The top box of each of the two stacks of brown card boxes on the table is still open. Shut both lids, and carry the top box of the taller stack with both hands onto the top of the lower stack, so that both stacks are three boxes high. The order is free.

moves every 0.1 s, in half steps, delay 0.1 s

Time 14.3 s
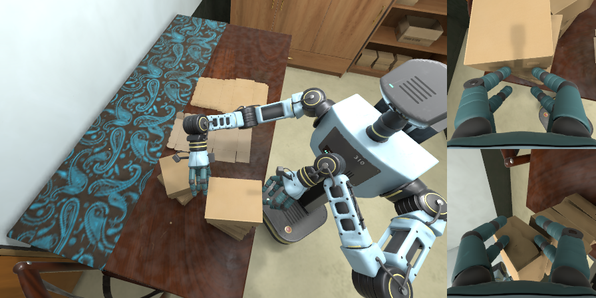C561 R486668303509557418511581558044t519470631i519530631m481530631r481471631e532677389 L543667296439577481507529595031t518524631i519476631m481476631r481524631e601647238

hold
Rr500498500 L498500500t502502501
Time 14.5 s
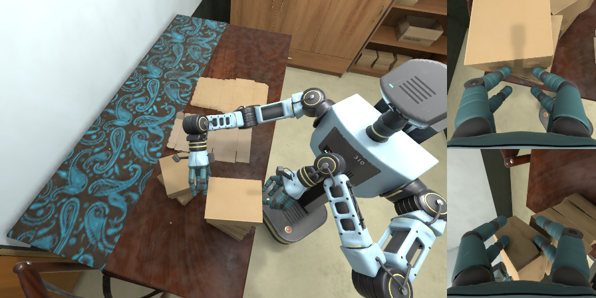C561 R486668303509557418511581558044t519470631i519530631m481530631r481470631e532677389 L543667296439577481507529595031t518524631i519476631m481476631r481524631e601647238

R507498503 L494500503500500500500
R498498510500502498500 L487500506500502500500t501502501
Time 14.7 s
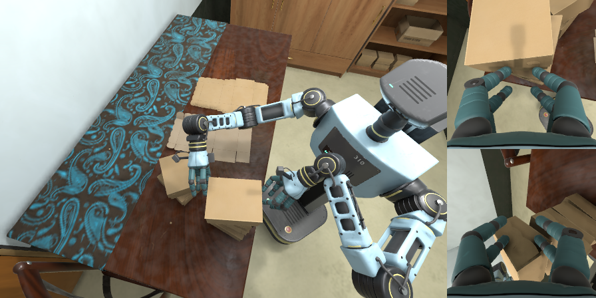C561 R486668303509557418511581558044t519470631i519530631m481530631r481470631e532677389 L543667296439577482508529595031t519524631i519477631m481476631r481524631e601647238

R486498524500506498500 L476500512500506500500i500499500
R475498536500510498500e502502512 L462500518500510500500
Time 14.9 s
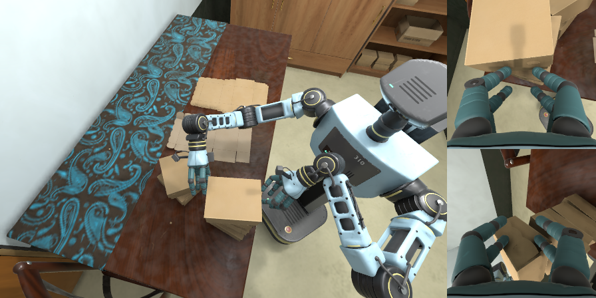C561 R484668305508557418512581557044t519470631i519530631m481530631r481470631e532677390 L541667297439577482509529595031t519524631i519477631m481476631r481524631e601647239

R465496550500514498500 L451500524500512500500
R457498561500516500500 L440500529500516502500e481494523
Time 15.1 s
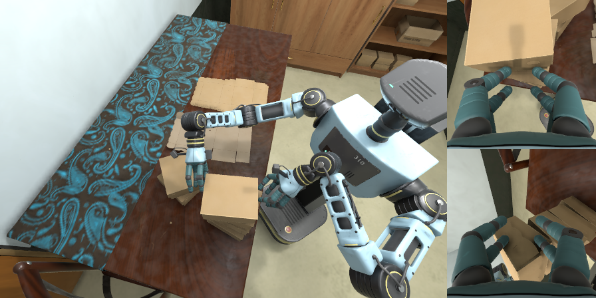C561 R481668309505557418514581557044t519470631i519530631m481530631r481470631e532677391 L538667299438577485512529595031t519524631i519477631m481476631r481524631e599647240

R450498570500520500500 L432500533500518502500
R445498575500520498500 L425500536500520502500
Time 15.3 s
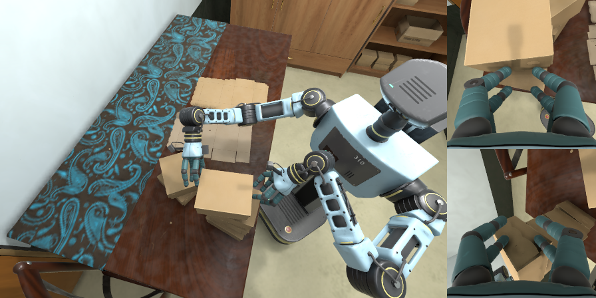C561 R477668314501557418517581556044t519470631i519530631m481530631r481470631e532677394 L533667302438577488517529594031t519524631i519476631m481476631r481524631e598646242

R443498578500522498500 L421500538500520502500t501502500i500498500
R441498578500522498500 L419500539500520502500
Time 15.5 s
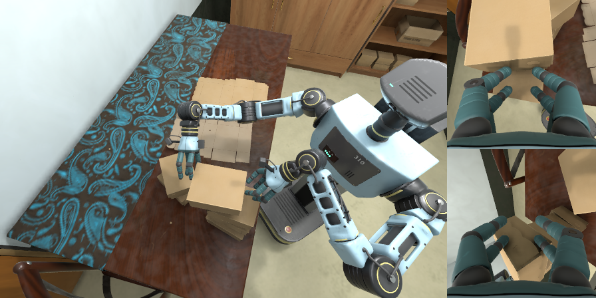C561 R471668321496557418520581555044t519470631i519530631m481530631r481470631e532676397 L526667305437577491523529593031t518524631i519476631m481476631r481524631e596646245

R443496578500522500500m500500501r500499501 L419500539500520502500
R443496578500522500500 L419500539500522502500
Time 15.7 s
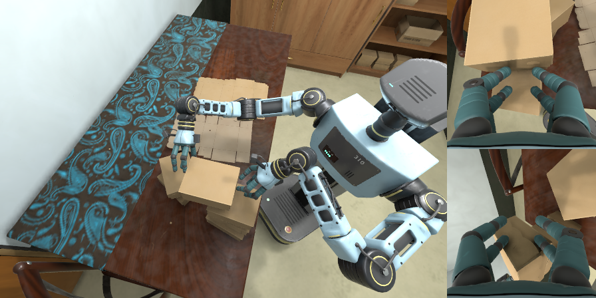C561 R465668329490556418524581553044t519470631i519530631m481530631r481470631e532674400 L518667309437577496530529591032t518524631i519476631m481476631r481524631e593646249

R443496578500522500500 L419500541500522502500
R443498578500522498500e496482515 L417498541501522504500
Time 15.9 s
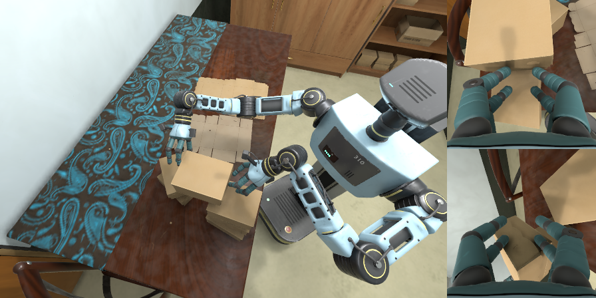C561 R461668334486557419527581552044t519470631i519530631m481530632r481470632e532673402 L513667311437577499534529589032t519524631i519476631m481476631r481524631e591646253

R443498576500522498500m500499500e496480511 L417500541501522504500t501503500
R445502575500522498500e495482509 L415502541501522504500t501503501
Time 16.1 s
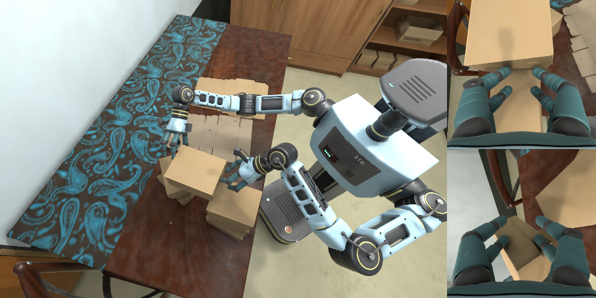C561 R455668341481556420530581550044t519470631i519530631m481530632r481470632e532672403 L507667315437577503539529587032t519524631i519476631m481476631r481524631e589646257

R446508573500522500500r500500499 L417510541500520502500
R448518571500522500500m500499499 L419520541500520502500
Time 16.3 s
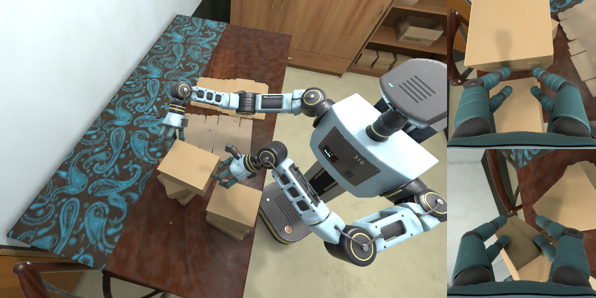C561 R449669349475556421534581548044t519470631i519530631m481530632r481470631e531670405 L498668319437577507546529584032t519524631i519476631m481476631r481524631e587646262

R453532564500520500500 L425534538500518502500
R460546557500518500500 L432548533503516504500
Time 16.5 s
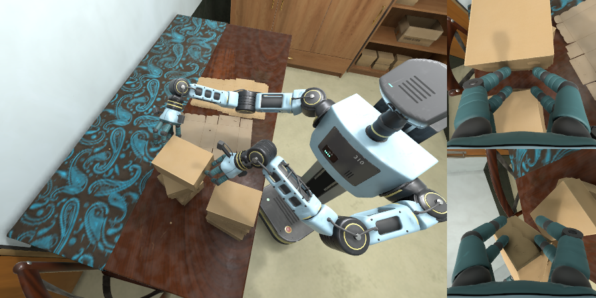C561 R446671353472556422535581546044t519470631i519530631m481530631r481470631e531669406 L493670321438578510549529582032t519524631i519476631m481476631r481524631e585647268

R468558543500516500500 L445560527503514504500i500498501
R479564532500512498500 L461566520
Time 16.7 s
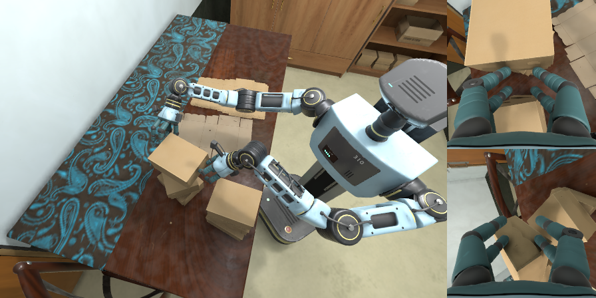C561 R442675358468556424537581545044t519470631i519530631m481530631r481470631e532670407 L488675324438577513553529580033t519525631i519476631m481476631r481524631e584648273

R489566518 L476568514500506502500e495520533
R497564509 L485564508e498520525
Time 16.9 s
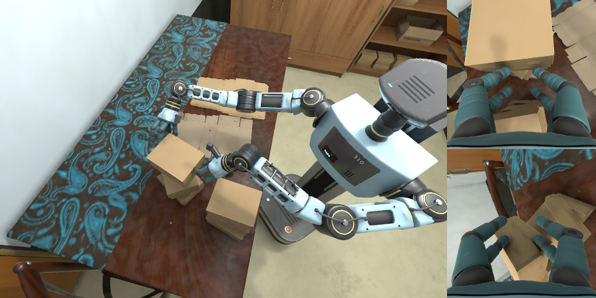C561 R440681360467556425539581544044t519470631i519530631m481530631r481470631e532671407 L486680325438577515554529579033t519525631i519475631m481476631r481524631e584651276

R502556502 L493556505i500499501
R506548499500502500500 L499548504
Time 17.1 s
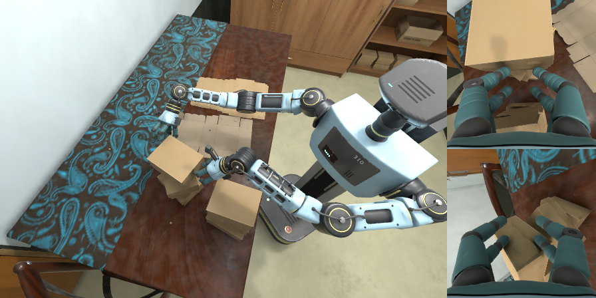C561 R440686361466557425539581544044t519470631i519530631m481530631r481470631e533672407 L485685325438577515555529578033t519525631i519475631m481476631r481524631e584652276

R508538497m500498500 L501540504t501501501
R507530495 L501532504
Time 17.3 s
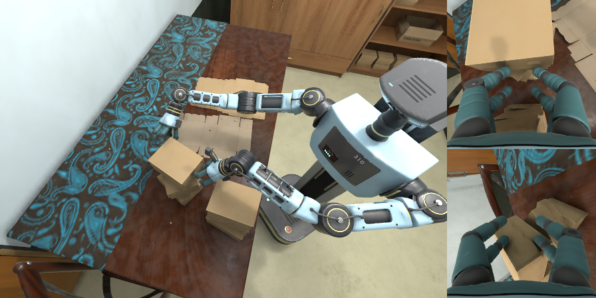C561 R439689361466557425539581544044t519470631i519530631m481530631r481470631e534674407 L485689325438577515555529578033t519525631i519475632m481476631r481524631e584654276

R507522495 L500524502i500499500
R507516495r500501501 L500516502
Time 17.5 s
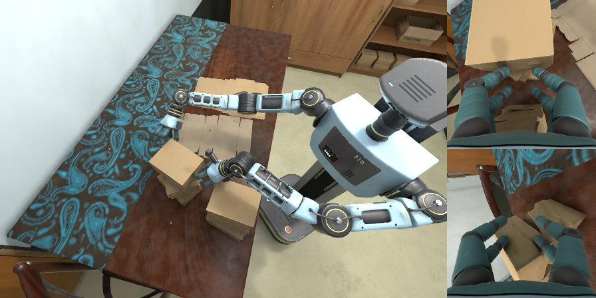C561 R439692361465557425539581544044t519470631i519530631m481530631r481469631e534675407 L485691326438577515555529578033t518524631i519475632m481476631r481524631e584655276

R507510495 L500512502i500500499
hold
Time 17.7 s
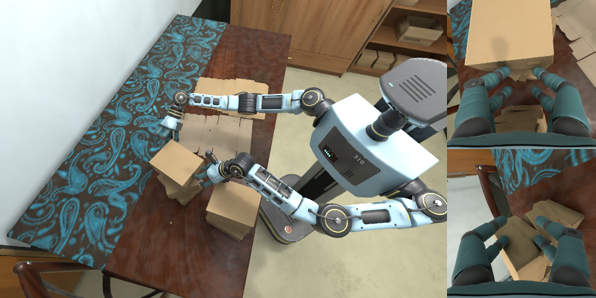C561 R439693361465557425539581544044t519470631i519530631m481530631r481469631e534675407 L485692326438577515555529578033t518524632i519475632m481476631r481524631e584656276

Rr500501500 Lt502501500
Li500501500
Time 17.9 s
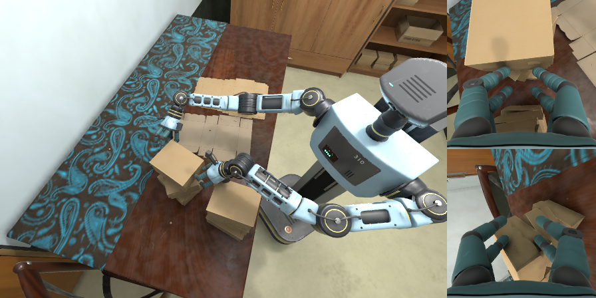C561 R439693361465556425539581543044t519470631i519530631m481530631r481470632e534675407 L485692326438577515555529578033t519524631i519475631m481476631r481524631e584656276

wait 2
R504498497 L504498499t501501500
R500498500 L510498497
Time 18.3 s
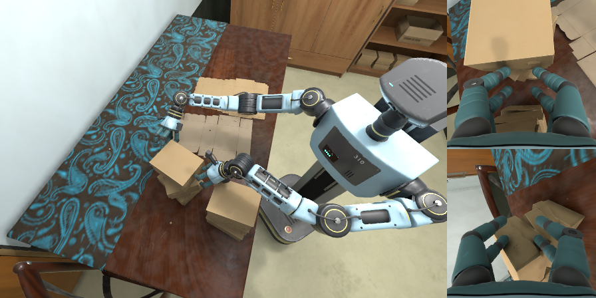C561 R439693361465556425539581543044t519470631i519530631m481529631r481469632e534675407 L485693326438577515555529578032t519525631i519476631m481476631r481524631e584656276

R492498503r500502499 L515498492
R489496510r500501499 L521498489
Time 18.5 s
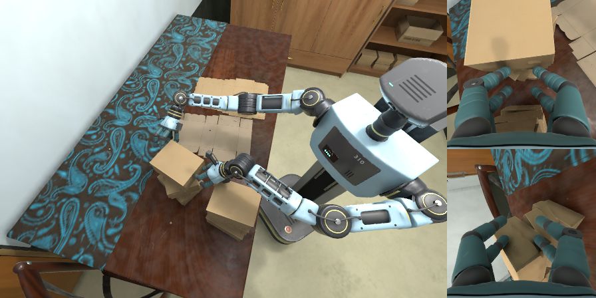C561 R439693361466556425539581543044t519470631i519530631m481529631r481470631e534674406 L485693325438577515555529578033t520525631i519476631m481476631r481524631e584656275

R490492514m500501500 L524492486t499500500
R493484517r500499500 L526484486t499499500
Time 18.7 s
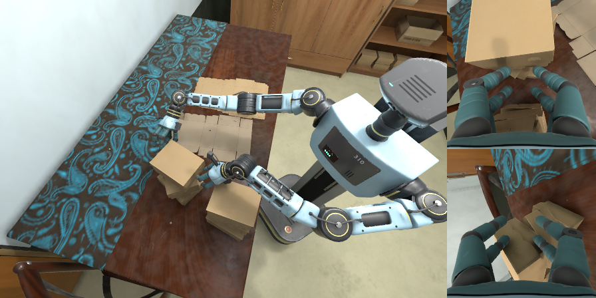C561 R437693362466556425539581543044t519470631i519530631m481529631r481471631e533672405 L487692324438577515555529578033t520525631i519476631m481476631r481524631e585657272

R499472522 L526470488
R506458527 L529456490
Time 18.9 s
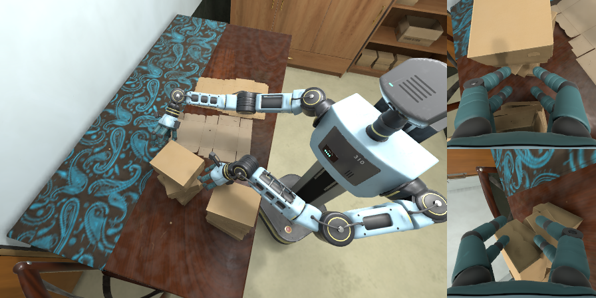C561 R437691364466556425539581543044t519470631i519530631m481530631r481470631e532670405 L489691323438577515555529579032t519525631i519476631m481476631r481524631e585656270

R514442536 L533440491
R521432541t500494500i500506500m500506500r500494500 L537428490t500506500i500494500m500494500r500506500
